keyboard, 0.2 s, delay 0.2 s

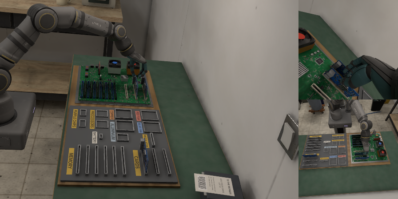R 39 694 1420, 0 100 0, 99 0 12, 12, tips 13 27 105, 20 52 105, 5 51 105. Base. Camera 798, 7 49 87, 99 -13 0

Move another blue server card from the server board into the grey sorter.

> f7
